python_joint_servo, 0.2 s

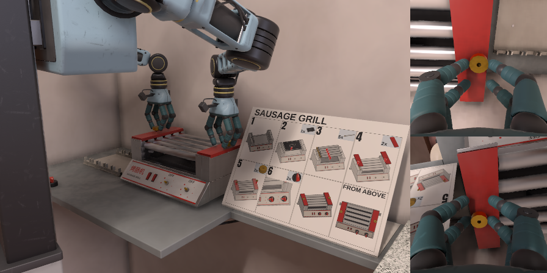R joints 68 -1 -91 65 70 -80 -29, 463 67 166, 0 0 -100, -12 99 0, 27, tips 19 -21 131, 19 22 131, -19 22 131, -19 -21 132. L joints 51 74 -73 101 75 -72 -46, 420 385 166, -1 0 -100, -27 96 0, 26, tips 18 21 131, 19 -21 131, -19 -21 131, -19 21 131. Torso joints 902. Base. Camera -187 -763 445, 56 79 -24, 82 -58 -1
right.servo_j([1.189, -0.022, -1.590, 1.132, 1.224, -1.400, -0.501])
right.gripper.move(0.027)
right.move_thumb(0.019, -0.021, 0.131)
right.move_index(0.019, 0.022, 0.131)
right.move_middle(-0.019, 0.022, 0.131)
right.move_ring(-0.019, -0.021, 0.132)
left.servo_j([0.886, 1.292, -1.282, 1.766, 1.311, -1.249, -0.804])
left.gripper.move(0.026)
left.move_thumb(0.018, 0.021, 0.131)
left.move_index(0.019, -0.021, 0.131)
left.move_middle(-0.019, -0.021, 0.131)
left.move_ring(-0.019, 0.021, 0.131)
torso.move(0.902)
base.move(0.000, 0.000, 0.000)

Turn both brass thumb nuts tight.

right.servo_j([1.174, -0.043, -1.573, 1.101, 1.207, -1.407, -0.322])
right.gripper.move(0.020)
right.move_thumb(0.019, -0.018, 0.130)
right.move_index(0.019, 0.017, 0.130)
right.move_middle(-0.019, 0.017, 0.130)
right.move_ring(-0.019, -0.015, 0.130)
left.servo_j([0.887, 1.282, -1.287, 1.764, 1.306, -1.248, -0.970])
left.gripper.move(0.012)
left.move_thumb(0.018, 0.012, 0.128)
left.move_index(0.019, -0.006, 0.126)
left.move_middle(-0.019, -0.006, 0.126)
left.move_ring(-0.019, 0.006, 0.126)
